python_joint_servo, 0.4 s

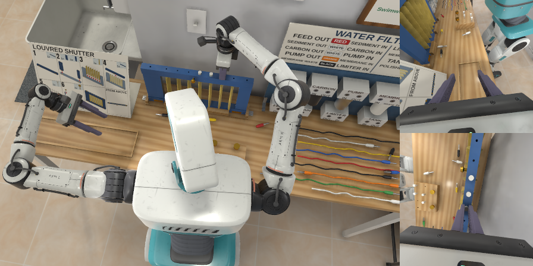R joints 128 8 -124 63 -45 87 138, 535 -78 1054, 1 0 -100, 99 -10 1, 12. L joints 13 87 -14 88 128 -94 -95, 357 406 913, -6 -66 -75, -100 9 0, 70. Torso joints 303. Base. Camera -210 -33 2106, 42 2 -91, 6 -100 0
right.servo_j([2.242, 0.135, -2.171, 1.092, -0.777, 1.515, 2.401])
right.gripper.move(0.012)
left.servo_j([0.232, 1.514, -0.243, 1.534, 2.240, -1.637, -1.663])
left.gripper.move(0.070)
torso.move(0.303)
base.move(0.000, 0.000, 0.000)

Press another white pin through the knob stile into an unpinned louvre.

right.servo_j([2.257, 0.122, -2.197, 1.081, -0.745, 1.517, 2.386])
right.gripper.move(0.032)
left.servo_j([0.235, 1.514, -0.241, 1.535, 2.241, -1.641, -1.659])
torso.move(0.302)
